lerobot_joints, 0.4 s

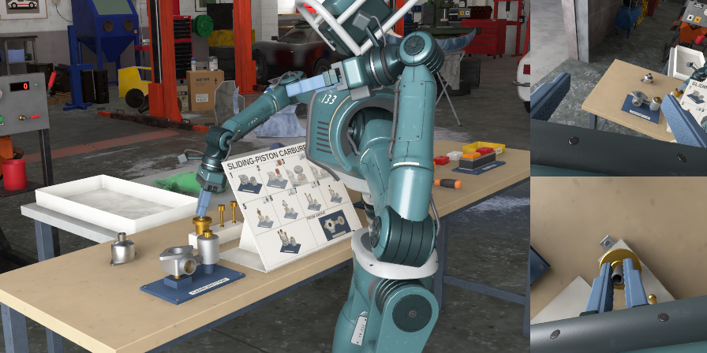R joints 98 75 -121 116 -108 54 31, 427 -336 104, 28 8 -96, 27 -96 0, 13. L joints 10 67 92 143 -50 99 28, 188 294 512, 84 -46 -29, -49 -87 -7, 110. Torso joints 486. Base. Camera 308 1535 659, -3 -97 -24, -100 4 -2
{"right_j1.pos": 98.3, "right_j2.pos": 75.0, "right_j3.pos": -120.6, "right_j4.pos": 115.8, "right_j5.pos": -107.6, "right_j6.pos": 53.6, "right_j7.pos": 31.0, "right_grip.pos": 12, "left_j1.pos": 9.8, "left_j2.pos": 66.7, "left_j3.pos": 92.4, "left_j4.pos": 143.2, "left_j5.pos": -49.9, "left_j6.pos": 99.5, "left_j7.pos": 28.0, "left_grip.pos": 100, "t1.pos": 485.7, "forward.pos": 0.0, "left.pos": 0.0, "turn_left.pos": 0.0}

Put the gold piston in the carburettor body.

{"right_j1.pos": 99.0, "right_j2.pos": 75.5, "right_j3.pos": -120.1, "right_j4.pos": 116.4, "right_j5.pos": -106.8, "right_j6.pos": 54.7, "right_j7.pos": 30.6, "right_grip.pos": 0, "left_j1.pos": 9.9, "left_j2.pos": 66.7, "left_j3.pos": 92.5, "left_j4.pos": 143.2, "left_j5.pos": -49.8, "left_j6.pos": 99.6, "left_j7.pos": 28.0, "left_grip.pos": 100, "t1.pos": 485.7, "forward.pos": 0.0, "left.pos": 0.1, "turn_left.pos": 0.0}
